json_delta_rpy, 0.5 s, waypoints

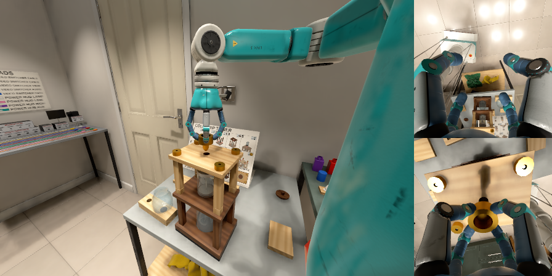R 373 -349 360, 1 1 -100, -65 76 0, 33, tips 0 -22 122, 23 0 122, 0 24 122, -24 0 122. L 307 320 535, 0 0 -100, 63 77 0, 77, tips 0 45 123, 45 0 123, 0 -46 123, -46 0 123. Base. Head -50 20. Camera 136 -71 486, 61 -72 -34, -77 -64 0

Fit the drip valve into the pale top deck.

{"right": {"position": {"x": -1.2, "y": -2.5, "z": -14.1}, "rotation": {"roll": 0.3, "pitch": -0.3, "yaw": 0.0}, "grip": 0.15, "thumb": {"thumb_x": 0.0, "thumb_y": 30.6, "thumb_z": -21.5}, "index": {"index_x": -40.0, "index_y": 2.0, "index_z": -29.5}, "middle": {"middle_x": 3.0, "middle_y": -43.0, "middle_z": -36.0}, "ring": {"ring_x": 42.0, "ring_y": 1.0, "ring_z": -34.0}}, "left": {"position": {"x": -0.2, "y": 0.1, "z": 0.0}, "grip": 0.62, "thumb": {"thumb_x": 0.0, "thumb_y": -0.1, "thumb_z": 0.0}, "index": {"index_x": 0.2, "index_y": 0.0, "index_z": -0.1}, "middle": {"middle_x": 0.0, "middle_y": -0.6, "middle_z": -0.1}, "ring": {"ring_x": 0.1, "ring_y": 0.0, "ring_z": 0.1}}}
